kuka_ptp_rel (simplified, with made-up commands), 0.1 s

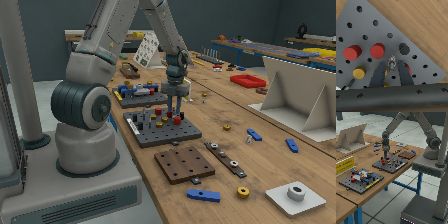R joints -39 30 -7 113 7 37 -15, 446 258 69, 0 1 -100, 68 -73 -1, 26. Torso joints 540. Base. Camera 10 -590 460, 40 83 -39, 91 -42 3

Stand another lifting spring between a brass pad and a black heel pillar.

PTP_REL {A1 0.30, A2 -1.42, A3 -0.16, A4 -0.77, A5 -0.40, A6 2.22, A7 -0.08}
